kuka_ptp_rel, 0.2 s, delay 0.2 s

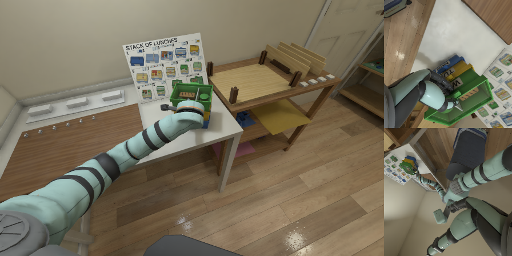R joints 140 135 -75 81 -60 152 -66, 139 -453 630, 38 83 41, -28 53 -80, 81, tips 13 -10 103, 18 89 104, 3 90 105. L joints 45 28 -34 106 37 -111 -78, 598 181 165, 95 31 -2, -1 10 99, 15, tips 12 -25 104, 19 -53 105, 5 -53 105. Torso joints 246. Base. Head 16 42. Camera 135 21 570, 63 21 -75, 28 -96 -4

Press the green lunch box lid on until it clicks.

R: PTP_REL {A1 -0.02, A2 -0.05, A3 -0.11, A4 -0.01, A5 0.02, A6 -0.06, A7 -0.05}
L: PTP_REL {A1 1.54, A2 -1.60, A3 2.96, A4 1.37, A5 3.94, A6 -5.71, A7 -0.07}
L: GRIP(12.2)
L: SET_thumb({thumb_x 0.3, thumb_y -3.1, thumb_z 0.0})
L: SET_index({index_x 1.1, index_y 2.0, index_z 0.0})
L: SET_middle({middle_x 0.0, middle_y 3.8, middle_z 0.1})
